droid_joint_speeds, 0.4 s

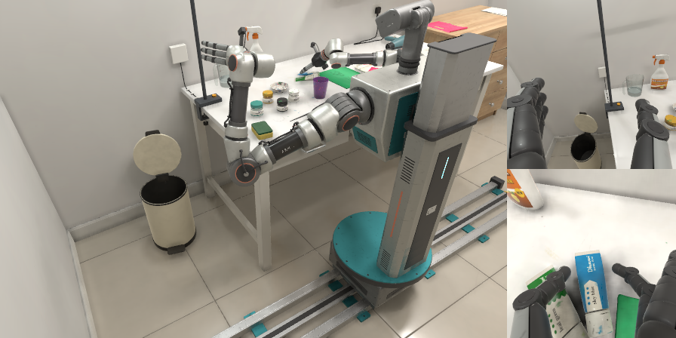R joints 79 31 -84 88 42 -56 140, 824 -156 789, 74 17 -65, 29 -95 8, 60, tips 0 -40 145, 23 103 129, 0 38 146, -23 103 129. L joints 18 64 54 128 -112 85 -89, 438 503 1117, 99 8 -7, 6 -96 -27, 126, tips 0 76 145, 23 -74 147, 0 -74 147, -23 -74 147. Torso joints 445. Base. Camera -753 1022 1535, 72 -37 -59, -49 -87 -5

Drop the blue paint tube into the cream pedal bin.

[-0.06, -0.02, -0.04, -0.05, -0.07, 0.07, 0.04, 0.52, 0.000, 0.000, 0.000, 0.000, 0.000, 0.000, 0.000, 0.000, 0.000, 0.000, 0.000, 0.000, 0.00, 0.00, 0.00, 0.00, 0.00, 0.00, 0.00, 0.00, 0.000, 0.000, 0.000, 0.000, 0.000, 0.000, 0.000, 0.000, 0.000, 0.000, 0.000, 0.000, 0.000, 0.000, 0.000, 0.000]
